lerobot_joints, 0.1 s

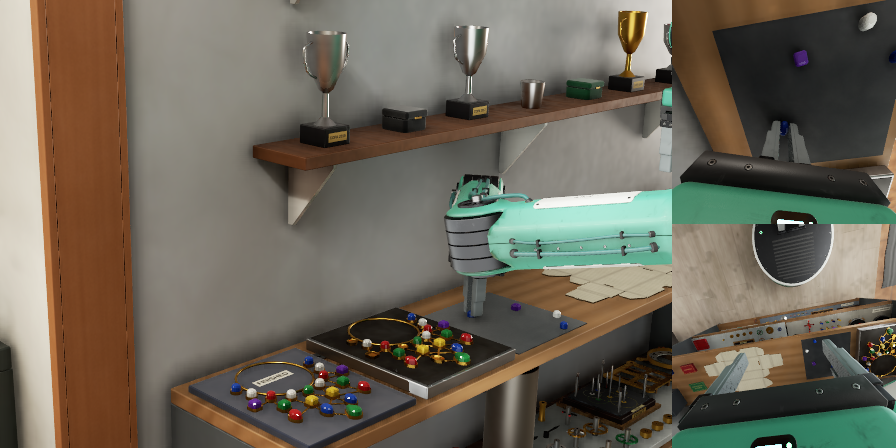R joints 111 41 -82 126 -64 98 -93, 402 -136 313, 0 0 -100, 0 100 0, 110. L joints 77 15 -86 71 77 -86 127, 681 47 18, 0 1 -100, -95 31 1, 12. Torso joints 592. Camera -387 1483 671, 68 -68 -27, -71 -71 2
{"right_j1.pos": 111.2, "right_j2.pos": 41.3, "right_j3.pos": -82.5, "right_j4.pos": 125.8, "right_j5.pos": -64.5, "right_j6.pos": 97.6, "right_j7.pos": -92.7, "right_grip.pos": 100, "left_j1.pos": 76.5, "left_j2.pos": 15.4, "left_j3.pos": -86.1, "left_j4.pos": 70.6, "left_j5.pos": 77.3, "left_j6.pos": -86.3, "left_j7.pos": 126.9, "left_grip.pos": 11, "t1.pos": 591.7}

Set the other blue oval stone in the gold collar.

{"right_j1.pos": 111.2, "right_j2.pos": 41.3, "right_j3.pos": -82.5, "right_j4.pos": 125.8, "right_j5.pos": -64.5, "right_j6.pos": 97.6, "right_j7.pos": -92.7, "right_grip.pos": 100, "left_j1.pos": 76.8, "left_j2.pos": 15.7, "left_j3.pos": -85.9, "left_j4.pos": 71.1, "left_j5.pos": 77.5, "left_j6.pos": -86.7, "left_j7.pos": 127.0, "left_grip.pos": 0, "t1.pos": 591.8}
